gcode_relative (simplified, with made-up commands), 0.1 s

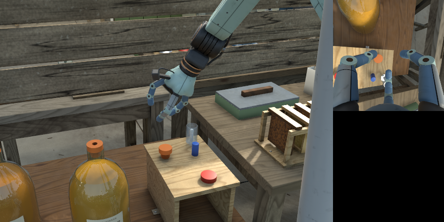R 539 251 957, 26 43 -87, 94 -32 12, 60, tips 0 -38 147, 33 19 147, -33 19 147. Base. Camera -343 486 1406, 86 -25 -44, -27 -96 1

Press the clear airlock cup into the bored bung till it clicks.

G91 G1 X9.9 Y-22.1 Z-4.7 A2.3 B-0.7 C-2.6 S59.8
